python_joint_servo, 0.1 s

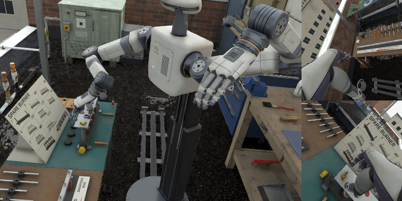R joints 56 37 -80 121 24 -96 92, 486 -113 1046, 1 1 -100, 97 -25 1, 29, tips 10 17 124, 17 78 125, 7 43 68, -10 41 59, -22 41 53. L joints 39 125 -14 94 125 -79 -5, 348 535 1495, 0 0 -100, -100 0 0, 96, tips 15 12 123, 21 -106 124, 4 -106 125, -13 -107 122, -28 -104 102. Torso joints 879. Base. Camera 851 939 1832, -50 -69 -52, -84 54 10
right.servo_j([0.984, 0.647, -1.391, 2.111, 0.420, -1.676, 1.602])
right.gripper.move(0.029)
right.move_thumb(0.010, 0.017, 0.124)
right.move_index(0.017, 0.078, 0.125)
right.move_middle(0.007, 0.043, 0.068)
right.move_ring(-0.010, 0.041, 0.059)
right.move_little(-0.022, 0.041, 0.053)
left.servo_j([0.689, 2.180, -0.236, 1.633, 2.179, -1.385, -0.084])
left.gripper.move(0.096)
left.move_thumb(0.015, 0.012, 0.123)
left.move_index(0.021, -0.106, 0.124)
left.move_middle(0.004, -0.106, 0.125)
left.move_ring(-0.013, -0.107, 0.122)
left.move_little(-0.028, -0.104, 0.102)
torso.move(0.879)
base.move(0.000, 0.000, 0.000)

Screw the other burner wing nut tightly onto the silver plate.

right.servo_j([1.045, 0.703, -1.355, 2.147, 0.516, -1.617, 1.474])
right.gripper.move(0.037)
right.move_thumb(0.013, 0.012, 0.124)
right.move_index(0.015, 0.084, 0.125)
right.move_middle(0.007, 0.043, 0.072)
right.move_ring(-0.010, 0.040, 0.062)
right.move_little(-0.021, 0.040, 0.057)
left.servo_j([0.690, 2.181, -0.236, 1.636, 2.179, -1.385, -0.082])
